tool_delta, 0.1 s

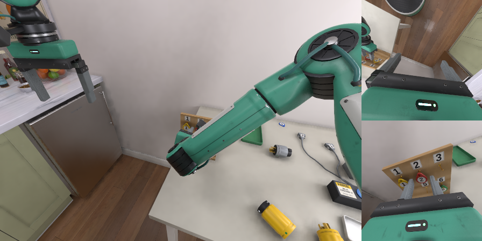R 70 409 474, 31 31 90, 92 13 -36, 44. L -276 177 340, 0 100 0, -100 0 7, 110. Base. Camera 564, 0 59 81, 100 0 0

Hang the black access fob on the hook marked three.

R500501497500500500500 L500500500500500500500 B500500500
